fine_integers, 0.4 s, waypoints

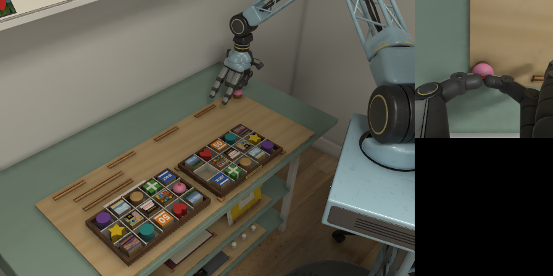R 627 -492 46, 1 4 -100, 33 94 4, 1, tips 0 -14 158, 30 114 166, 0 10 160, -30 118 163. Base. Camera 170 917 987, 30 -72 -63, -92 -40 2
62715,-49152,4649,5269,30897,647,93,0,-1419,15756,3035,11359,16631,0,1004,15976,-3034,11751,16296,0,0,0

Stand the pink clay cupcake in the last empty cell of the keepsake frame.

62737,-49176,5354,5275,30895,797,0,0,-1147,15612,3034,11259,16631,0,545,15728,-3034,10569,17047,18,-2,1
